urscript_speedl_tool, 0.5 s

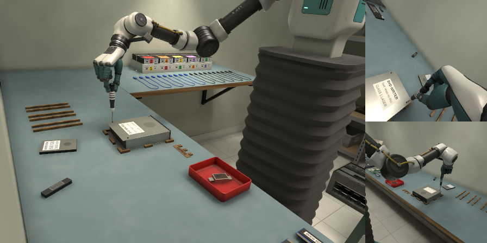R -214 264 843, 3 99 -14, -41 -12 -90, 2, tips 22 36 125, 15 62 125, 6 43 66, -9 41 58, -20 38 54. Base. Camera 1226, 4 40 92, 100 -9 0

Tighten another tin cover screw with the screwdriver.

speedl(in_tool([0.009, -0.005, 0.000, -0.14, -0.19, 1.58]), a=5)
rq_move(255)
set_thumb([0.000, 0.000, 0.000])
set_index([0.000, 0.000, 0.000])
set_middle([0.000, 0.000, 0.000])
set_ring([0.000, 0.000, 0.000])
set_little([0.000, 0.000, 0.000])
set_base([0.000, 0.000, 0.000])
